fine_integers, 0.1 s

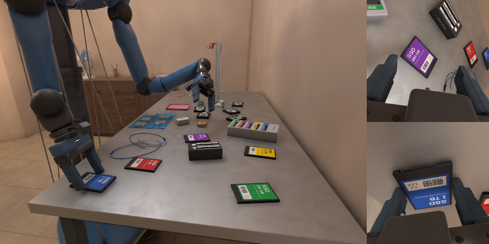R 380 -340 21, 37 6 -93, -17 99 0, 69. L 534 148 127, 29 -71 -64, -46 -69 56, 86. Base. Camera 843 -685 349, -42 85 -32, 90 43 -3
38037,-33995,2114,-2322,27467,457,6882,53421,14760,12689,22973,-4293,5902,8600,0,0,0

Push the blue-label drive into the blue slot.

38571,-33259,4474,-2901,27184,271,5876,53900,12721,13268,22287,-2658,5124,8600,-7,-9,-2
